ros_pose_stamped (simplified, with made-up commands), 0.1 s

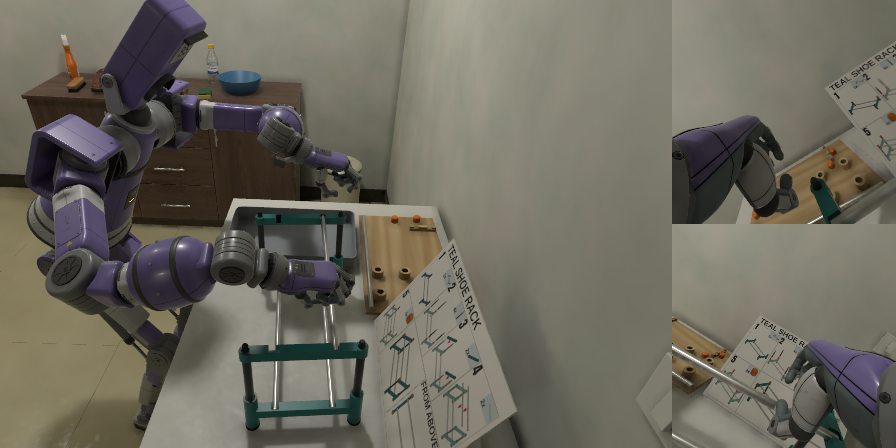R 674 -336 230, 32 23 -92, 89 25 37, 15, tips 18 26 107, 18 68 108, 6 43 74, -10 40 66. L 631 12 261, 35 4 -93, -91 -21 -35, 12, tips 18 -28 107, 18 -66 108, 6 -43 74, -10 -40 66. Base. Camera 780 -963 830, -14 82 -56, 98 20 4
right_pose: {position: {x: 0.6745, y: -0.3361, z: 0.2297}, orientation: {x: 0.582, y: 0.789, z: 0.189, w: 0.061}}
right_gripper: {position: 0.0148}
right_thumb: {thumb_x: 0.0177, thumb_y: 0.0257, thumb_z: 0.1068}
right_index: {index_x: 0.0176, index_y: 0.0676, index_z: 0.1078}
right_middle: {middle_x: 0.0057, middle_y: 0.0435, middle_z: 0.0739}
right_ring: {ring_x: -0.0098, ring_y: 0.0403, ring_z: 0.0658}
left_pose: {position: {x: 0.6312, y: 0.0118, z: 0.2606}, orientation: {x: -0.767, y: 0.616, z: -0.126, w: 0.129}}
left_gripper: {position: 0.0120}
left_thumb: {thumb_x: 0.0177, thumb_y: -0.0278, thumb_z: 0.1068}
left_index: {index_x: 0.0179, index_y: -0.0664, index_z: 0.1079}
left_middle: {middle_x: 0.0061, middle_y: -0.0433, middle_z: 0.0742}
left_ring: {ring_x: -0.0100, ring_y: -0.0402, ring_z: 0.0657}
base: {forward: 0.0000, left: 0.0000, turn_left: 0.000}

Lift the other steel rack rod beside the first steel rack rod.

right_pose: {position: {x: 0.6605, y: -0.3362, z: 0.2377}, orientation: {x: 0.581, y: 0.789, z: 0.189, w: 0.061}}
right_gripper: {position: 0.0150}
right_thumb: {thumb_x: 0.0176, thumb_y: 0.0250, thumb_z: 0.1075}
right_index: {index_x: 0.0177, index_y: 0.0675, index_z: 0.1071}
right_middle: {middle_x: 0.0057, middle_y: 0.0435, middle_z: 0.0740}
right_ring: {ring_x: -0.0098, ring_y: 0.0408, ring_z: 0.0655}
left_pose: {position: {x: 0.6367, y: 0.0626, z: 0.2325}, orientation: {x: -0.762, y: 0.624, z: -0.100, w: 0.140}}
left_gripper: {position: 0.0123}
left_thumb: {thumb_x: 0.0177, thumb_y: -0.0276, thumb_z: 0.1068}
left_index: {index_x: 0.0179, index_y: -0.0665, index_z: 0.1080}
left_middle: {middle_x: 0.0061, middle_y: -0.0434, middle_z: 0.0739}
left_ring: {ring_x: -0.0100, ring_y: -0.0402, ring_z: 0.0659}
base: {forward: 0.0000, left: -0.0001, turn_left: 0.000}
